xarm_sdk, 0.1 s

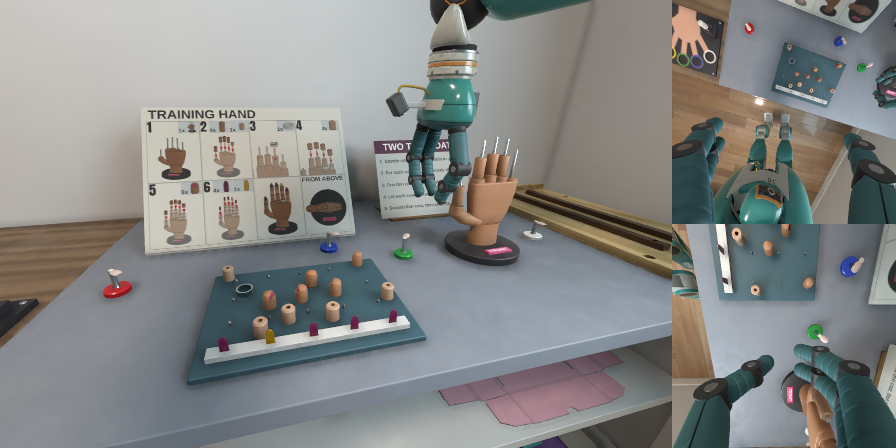R 487 -367 152, 2 0 -100, 98 -20 2, 21, tips 0 -19 145, 12 19 147, -12 18 147. L 434 -66 406, 0 0 -100, 0 -100 0, 126, tips 0 75 145, 12 -74 147, -12 -74 147. Base. Head -28 22. Camera 188 -43 264, 82 -44 -37, -47 -88 0
right.set_servo_cartesian([487.3, -367.3, 151.6, 179.0, -0.5, 78.6])
right.set_gripper_position(141)
right.move_thumb(0.0, -19.5, 145.2)
right.move_index(11.5, 18.8, 147.0)
right.move_middle(-11.5, 18.3, 146.5)
left.set_servo_cartesian([434.3, -66.3, 406.3, -180.0, -0.1, 0.0])
left.set_gripper_position(850)
left.move_thumb(0.0, 75.1, 145.4)
left.move_index(11.5, -74.0, 146.6)
left.move_middle(-11.5, -74.1, 146.5)
base.move(0.0, 0.0, 0.0)
head.move(-28.0, 22.0)

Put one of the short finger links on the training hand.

right.set_servo_cartesian([469.3, -313.6, 109.6, 179.5, -0.6, 76.6])
right.set_gripper_position(139)
right.move_index(11.5, 18.2, 147.0)
right.move_middle(-11.5, 17.7, 146.4)
left.set_servo_cartesian([434.7, -66.3, 405.8, -180.0, -0.1, 0.0])
base.move(0.1, 0.1, 0.0)
head.move(-28.1, 22.0)
